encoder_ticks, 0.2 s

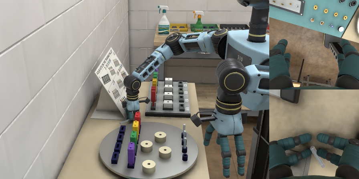R joints 69 59 -102 82 82 -59 -68, 468 -370 -16, 0 0 -100, -7 100 0, 8, tips 19 -12 109, 19 13 109, -19 13 109, -19 -13 109. L joints 25 109 -13 111 -69 96 -75, 358 443 338, 0 0 -100, 0 -100 0, 112, tips 19 66 131, 19 -66 131, -19 -66 131, -19 66 131. Torso joints 797. Base. Camera 688 1088 843, -14 -90 -42, -99 16 -2
2833,2725,893,2984,2981,1373,1279,8,19,-12,109,19,13,109,-19,13,109,-19,-13,109,2332,3294,1905,3306,1268,3141,1198,112,19,66,131,19,-66,131,-19,-66,131,-19,66,131,797,0,0,2048

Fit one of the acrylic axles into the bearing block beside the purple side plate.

2832,2724,892,2983,2982,1374,1279,0,19,-7,109,19,8,109,-19,11,109,-19,-11,109,2331,3294,1907,3305,1268,3141,1199,112,19,66,131,19,-66,131,-19,-66,131,-19,66,131,797,0,0,2048
